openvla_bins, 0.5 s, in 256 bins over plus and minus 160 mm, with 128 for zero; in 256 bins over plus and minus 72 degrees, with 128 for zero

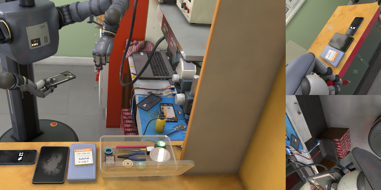R -400 -58 1380, 67 -46 58, 12 84 53, 1, tips 15 37 124, 20 54 125, 3 53 126, -11 49 120, -27 49 109. L -188 -124 1329, -6 82 57, 34 -52 78, 0, tips 14 -41 125, 25 -51 126, 6 -49 124, -10 -42 58, -22 -41 53. Camera 1711, 10 -83 -55

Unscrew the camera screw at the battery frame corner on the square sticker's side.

114 125 107 129 129 128 0 128 128 128 128 128 128 128 128 128 128 128 128 128 128 128 172 147 116 144 121 86 0 128 128 128 128 128 128 128 128 128 128 128 128 128 128 128
